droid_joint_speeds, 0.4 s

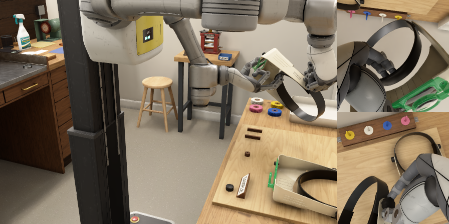R joints 85 44 -79 104 90 -70 126, 627 0 1148, -34 62 -71, 56 -47 -68, 8, tips 16 33 134, 17 65 135, 7 49 68, -11 47 60. L joints 22 18 -69 114 -66 -97 -61, 503 110 1152, 65 60 46, -73 34 59, 66, tips 12 -9 134, 26 -90 135, 7 -93 135, -11 -47 60. Torso joints 882. Base. Camera 571 -1009 1466, -33 85 -40, 93 36 0

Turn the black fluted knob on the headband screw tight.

[0.08, -0.46, 0.07, -1.23, 1.28, -0.94, 0.95, 1.00, -0.005, -0.026, 0.008, -0.005, 0.025, 0.009, 0.000, 0.000, 0.000, 0.000, 0.000, 0.000, 0.00, 0.00, 0.00, 0.00, 0.00, 0.00, 0.00, 0.50, 0.000, 0.000, 0.000, 0.000, 0.000, 0.000, 0.000, 0.000, 0.000, 0.000, 0.000, 0.000, 0.000, 0.000, 0.000, 0.000]
